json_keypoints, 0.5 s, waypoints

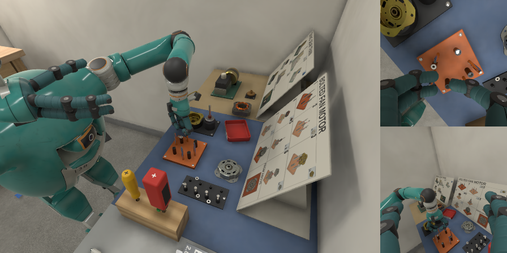R 385 -54 1213, 53 84 -9, 83 -54 -16, 126, tips 0 -75 146, 12 74 147, -12 74 147. L 431 191 896, -1 0 -100, 81 -58 -1, 15, tips 0 16 130, 12 -15 130, -12 -16 131. Base. Camera 697 -286 1387, -33 68 -66, 92 39 -6
{"right": {"points": [321.6, -155.5, 1224.0, 324.3, -15.0, 1224.5, 445.5, -93.2, 1201.3], "thumb": [0.0, -74.9, 145.6], "index": [11.5, 73.6, 146.7], "middle": [-11.5, 73.6, 146.7]}, "left": {"points": [431.5, 191.2, 1015.7, 444.6, 181.1, 895.6, 416.5, 201.3, 895.8], "thumb": [0.0, 16.4, 129.5], "index": [11.5, -15.0, 130.2], "middle": [-11.5, -15.6, 130.8]}, "base": [0.0, 0.0, 0.000]}

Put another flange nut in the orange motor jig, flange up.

{"right": {"points": [322.5, -156.0, 1223.6, 325.2, -15.6, 1224.2, 446.4, -93.7, 1200.8]}, "left": {"points": [501.8, 103.9, 1012.4, 508.1, 88.2, 892.4, 494.2, 119.3, 892.4], "thumb": [0.0, 17.0, 130.4], "index": [11.5, -15.1, 130.2], "middle": [-11.5, -15.5, 130.9]}, "base": [0.1, 0.1, 0.000]}
